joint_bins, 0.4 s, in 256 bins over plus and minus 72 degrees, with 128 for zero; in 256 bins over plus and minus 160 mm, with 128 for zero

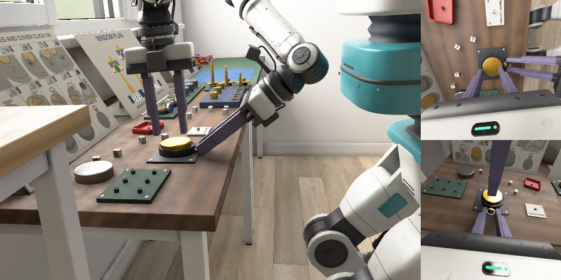R joints 92 -13 -121 107 -138 95 -44, 432 61 20, 79 -6 -61, -7 -100 0, 24. L joints 97 16 -104 78 -79 81 -30, 502 62 59, -4 1 -100, -100 1 4, 45. Torso joints 222. Base. Camera 336 804 272, 11 -95 -31, -99 -9 -6

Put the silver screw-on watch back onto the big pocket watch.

128 128 128 128 128 128 128 27 127 130 127 117 129 128 141 185 128 128 128 128
